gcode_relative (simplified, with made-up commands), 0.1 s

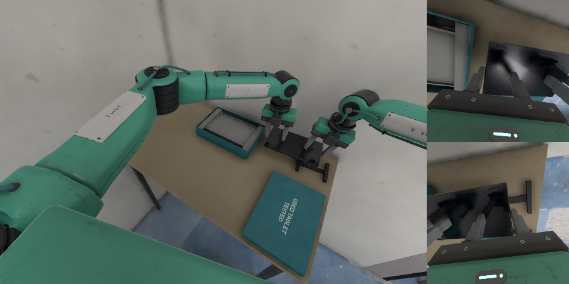R 636 -208 898, 3 13 -99, -22 -97 -13, 52. L 668 -65 898, -3 -14 -99, -22 -97 14, 52. Base. Head 17 48. Camera 133 22 1401, 64 20 -75, 29 -96 0

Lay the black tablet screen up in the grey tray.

T1 G91 G1 X4.3 Y19.4 Z0.2 A-0.1 B0.3 C-0.4 S49.2
T2 G91 G1 X4.7 Y19.2 Z0.1 A0.0 B0.0 C0.0 S49.2
